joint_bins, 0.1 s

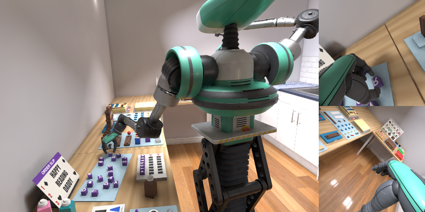R joints -3 125 28 121 105 -62 48, 414 -241 526, 0 0 -100, 100 0 0, 96, tips 15 -12 123, 21 106 124, 4 106 125, -13 107 122, -28 104 102. L joints 22 18 3 63 -21 -79 81, 479 487 40, 0 0 -100, -5 -100 0, 18, tips 15 -24 124, 15 -70 126, 6 -44 74, -10 -40 66, -21 -39 59. Torso joints 455. Base. Camera -696 509 606, 93 -28 -25, -30 -95 -5

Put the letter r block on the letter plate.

128 128 128 128 128 128 128 255 128 128 128 128 128 128 128 128 128 128 128 128 128 128 128 129 128 128 126 128 130 129 37 129 124 128 128 130 128 128 128 128 128 128 128 128 128 128 128 128 128 128
